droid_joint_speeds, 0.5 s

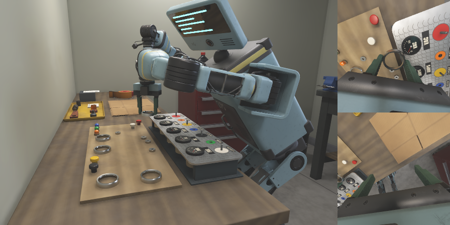R joints 155 58 -86 102 -65 115 -117, 448 -324 1077, 0 0 -100, -22 -98 0, 110. L joints 136 19 -88 98 102 -94 -34, 483 36 921, 0 -1 -100, -92 40 0, 59. Torso joints 299. Base. Camera 544 1014 1152, -15 -96 -24, -99 15 0

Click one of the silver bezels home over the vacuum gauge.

[0.00, 0.00, 0.00, 0.00, 0.00, 0.00, 0.00, 0.00, 0.04, -0.08, -0.01, 0.26, 0.06, 0.07, 0.34, 0.57, -0.001, 0.000, 0.000, 0.000]
